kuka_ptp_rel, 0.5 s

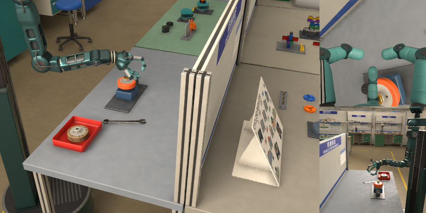R joints 16 -1 105 35 -19 137, 577 -115 193, 72 -17 -67, -69 -5 -73, 35, tips 0 -26 136, 23 13 136, -23 13 136. Torso joints 829. Base. Camera 196 -1669 1059, 25 80 -55, 96 -29 2

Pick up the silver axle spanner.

PTP_REL {A1 -0.47, A2 0.54, A3 -0.85, A4 -1.04, A5 0.31, A6 0.90}
GRIP(35.1)
SET_base({forward 22.2, left -0.6, turn_left -2.69})
